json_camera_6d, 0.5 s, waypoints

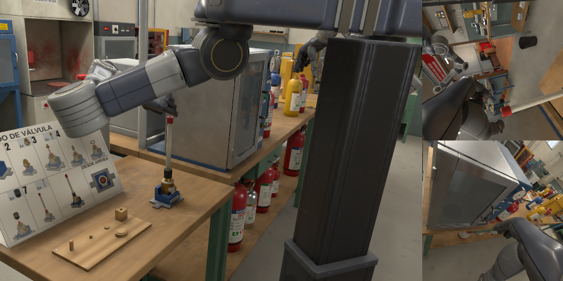R 354 -261 1301, -8 95 32, -36 -32 88, 96, tips 15 -12 123, 21 106 124, 4 106 125, -13 107 122, -28 104 102. L -138 -86 1082, 29 28 91, -92 -17 35, 23, tips 15 -20 124, 15 -74 126, 7 -43 73, -10 -41 62, -22 -40 57. Base. Camera 596, 8 -94 -32
{"right": {"position": [0.354, -0.261, 1.301], "rotation": [-0.930, 0.047, -0.363, -0.359, -0.322, 0.876], "gripper": 0.096, "thumb": [0.015, -0.012, 0.123], "index": [0.021, 0.106, 0.124], "middle": [0.004, 0.106, 0.125], "ring": [-0.013, 0.107, 0.122], "little": [-0.028, 0.104, 0.102]}, "left": {"position": [-0.138, -0.086, 1.082], "rotation": [-0.253, 0.944, -0.211, -0.922, -0.170, 0.347], "gripper": 0.023, "thumb": [0.015, -0.020, 0.124], "index": [0.015, -0.074, 0.126], "middle": [0.007, -0.043, 0.073], "ring": [-0.010, -0.041, 0.062], "little": [-0.022, -0.040, 0.057]}, "base": [0.000, 0.000, 0.000]}

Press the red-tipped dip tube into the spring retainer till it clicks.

{"right": {"position": [0.354, -0.260, 1.301], "rotation": [-0.930, 0.047, -0.363, -0.358, -0.323, 0.876], "gripper": 0.096, "thumb": [0.015, -0.012, 0.123], "index": [0.021, 0.106, 0.124], "middle": [0.004, 0.106, 0.125], "ring": [-0.013, 0.107, 0.122], "little": [-0.028, 0.104, 0.102]}, "left": {"position": [-0.132, -0.103, 1.090], "rotation": [-0.125, 0.546, -0.829, -0.983, 0.043, 0.176], "gripper": 0.023, "thumb": [0.015, -0.020, 0.124], "index": [0.015, -0.073, 0.126], "middle": [0.007, -0.043, 0.074], "ring": [-0.010, -0.041, 0.065], "little": [-0.022, -0.040, 0.059]}, "base": [0.000, 0.000, 0.000]}
